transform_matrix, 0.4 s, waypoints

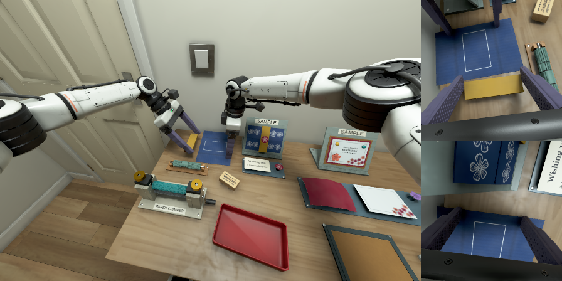R 581 -70 13, 0 1 -100, -99 13 0, 109. L 572 84 49, -9 -57 -82, -99 16 0, 103. Base. Head 1 44. Camera 151 2 455, 72 2 -69, 2 -100 0
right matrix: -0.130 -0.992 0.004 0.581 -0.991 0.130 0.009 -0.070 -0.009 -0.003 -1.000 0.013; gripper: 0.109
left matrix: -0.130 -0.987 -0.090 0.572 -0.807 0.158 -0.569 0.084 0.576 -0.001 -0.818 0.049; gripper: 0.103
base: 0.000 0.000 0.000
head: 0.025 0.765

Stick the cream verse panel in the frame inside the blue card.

right matrix: -0.168 -0.986 0.004 0.578 -0.986 0.168 -0.001 -0.074 0.000 -0.004 -1.000 0.006; gripper: 0.110
left matrix: -0.130 -0.987 -0.091 0.573 -0.808 0.158 -0.568 0.084 0.575 -0.001 -0.818 0.049; gripper: 0.098
head: 0.023 0.765
